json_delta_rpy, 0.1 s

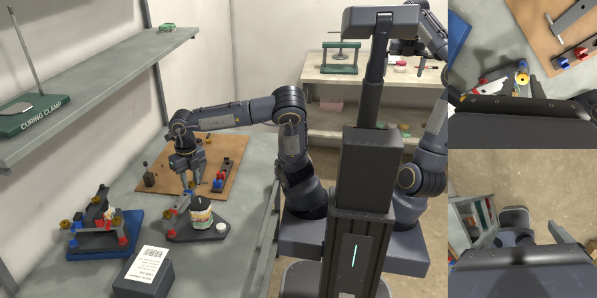R 417 -153 311, 0 0 -100, 0 -100 0, 110. L -122 519 113, 0 0 -100, 80 -60 0, 32. Base. Camera -953 124 799, 81 26 -53, 27 -96 -7

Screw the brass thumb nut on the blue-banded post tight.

{"left": {"rotation": {"roll": 0.0, "pitch": 0.0, "yaw": 12.1}}}
